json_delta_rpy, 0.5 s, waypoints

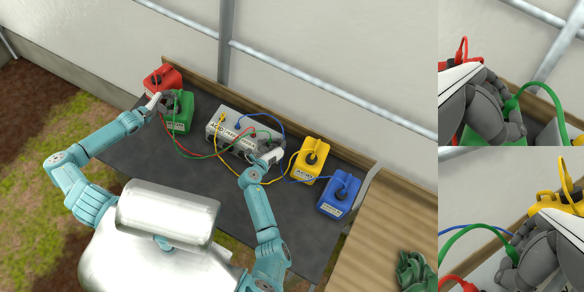R 647 -27 948, 76 52 -39, 57 -82 3, 12, tips 18 27 106, 18 65 108, 7 43 71. L 579 343 987, 54 -73 -40, -81 -59 -2, 10, tips 17 -29 106, 18 -65 108, 6 -43 74. Base. Camera -94 -188 2305, 40 21 -89, 50 -86 3

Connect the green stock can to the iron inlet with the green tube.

{"right": {"position": {"x": -1.3, "y": -1.1, "z": 15.8}, "rotation": {"roll": 5.7, "pitch": -5.8, "yaw": -0.3}, "grip": 0.10, "thumb": {"thumb_x": 0.4, "thumb_y": 1.5, "thumb_z": -0.3}, "index": {"index_x": 0.3, "index_y": 0.9, "index_z": -0.3}, "middle": {"middle_x": 0.0, "middle_y": 0.0, "middle_z": 3.0}}, "left": {"position": {"x": -0.3, "y": 1.7, "z": 16.2}, "rotation": {"roll": -7.8, "pitch": -3.9, "yaw": 0.2}, "grip": 0.10, "thumb": {"thumb_x": 0.4, "thumb_y": -0.2, "thumb_z": -0.2}, "index": {"index_x": 0.0, "index_y": 0.4, "index_z": -0.2}, "middle": {"middle_x": -0.1, "middle_y": -0.1, "middle_z": 0.4}}, "base": {"forward": -0.1, "left": 0.0, "turn_left": 0.0}}
